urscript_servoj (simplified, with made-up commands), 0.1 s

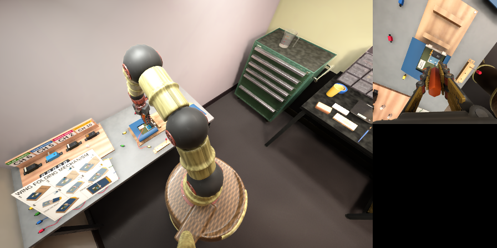R joints 17 28 34 85 3 31 -123, 589 -165 154, 1 2 -100, -97 -23 -2, 21. Torso joints 419. Base. Camera 19 134 1046, 31 -42 -85, -80 -59 0
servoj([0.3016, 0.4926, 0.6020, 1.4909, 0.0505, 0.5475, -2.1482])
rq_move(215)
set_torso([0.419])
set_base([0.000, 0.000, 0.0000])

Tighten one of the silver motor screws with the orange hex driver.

servoj([0.3011, 0.4895, 0.6072, 1.5024, 0.0422, 0.5239, -1.6698])
rq_move(231)
set_base([0.000, 0.000, 0.0001])
